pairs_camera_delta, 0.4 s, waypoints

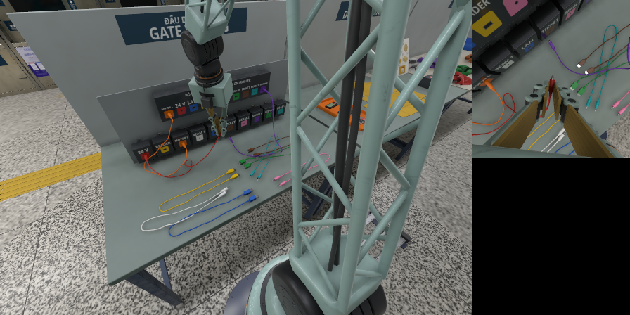R -66 -116 760, 7 55 83, 95 21 -22, 10. Base. Head -29 44. Camera 630, 0 -71 -70

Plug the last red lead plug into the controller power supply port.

position x=-58 y=-48 z=-60 rotation rx=-0.6 ry=-19.2 rz=-18.3 grip=-10 | base forward=+0 left=+0 turn_left=+0.1 | head pan=-0.4 tilt=-0.1
